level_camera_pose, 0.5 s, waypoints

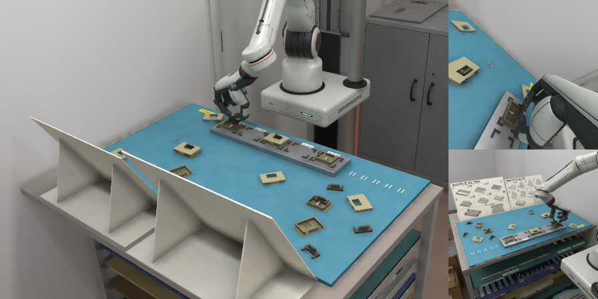R -28 847 1691, 8 99 11, -71 -3 71, 7, tips 25 46 155, 26 85 157, 9 64 89, -14 61 79, -31 59 72. Base. Camera 904, -4 50 87, 100 7 0
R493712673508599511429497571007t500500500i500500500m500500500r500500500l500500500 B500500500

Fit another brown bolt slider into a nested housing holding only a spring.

R492713671528590535427496568000t501507497i501493497m500500501l501500500
